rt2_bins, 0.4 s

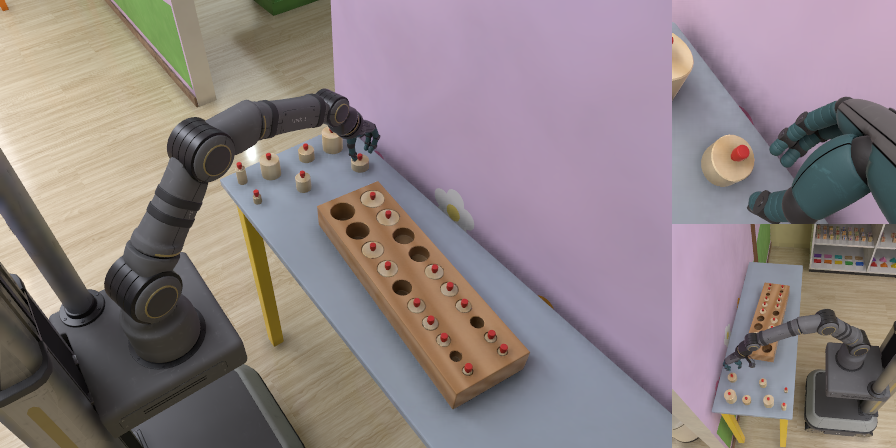R 628 145 70, -1 0 -100, 98 18 -1, 32, tips 13 17 105, 20 62 105, 6 62 105. Base. Camera 38 -693 939, 35 58 -74, 83 -55 -4

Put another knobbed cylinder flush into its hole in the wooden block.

0 132 135 124 128 128 128 152 128 128 128 128 128 128 128 128 128 128 128 128
